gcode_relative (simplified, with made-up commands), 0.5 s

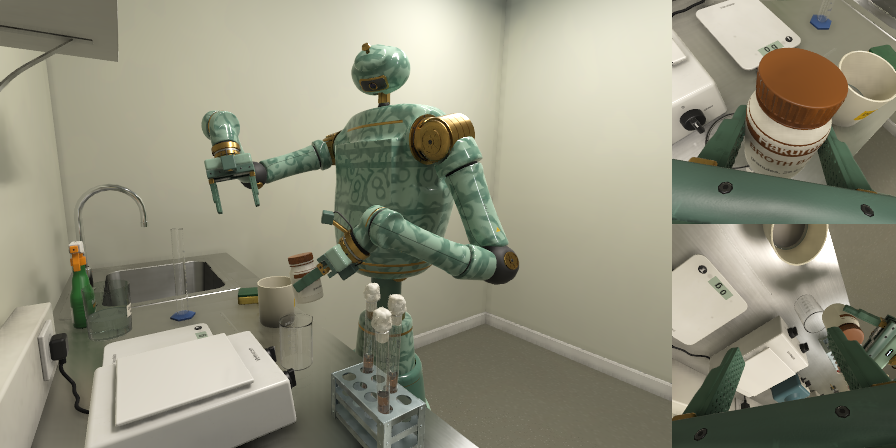R 457 -21 322, -6 37 -93, -95 27 17, 79. L 368 166 165, 54 -58 -61, -75 -66 -4, 61. Camera 697 823 406, -52 -84 -15, -85 53 0

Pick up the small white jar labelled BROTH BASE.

T1 G91 G1 X0.8 Y-0.3 Z-0.3 A-1.6 B5.5 C-14.2 S79.0
T2 G91 G1 X48.2 Y-81.6 Z12.3 A3.9 B4.6 C-18.1 S51.5
